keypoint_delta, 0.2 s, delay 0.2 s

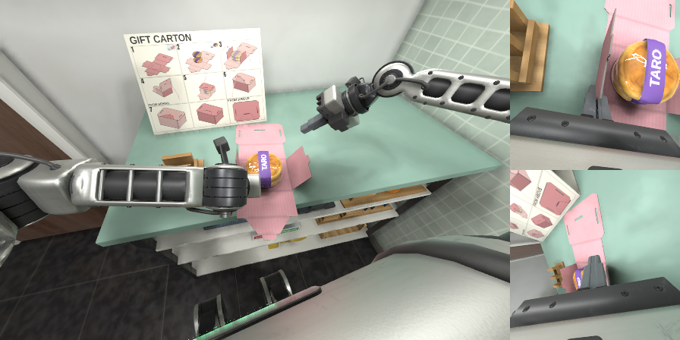R 146 299 407, -60 75 27, 79 62 5, 0. L -47 377 260, -2 82 58, 100 0 4, 1. Base. Head -19 50. Camera 1195, 0 77 64, 100 0 0

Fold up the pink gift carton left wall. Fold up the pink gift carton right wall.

R507547563477473503481480512 L500506493496489512505489513 B500500500
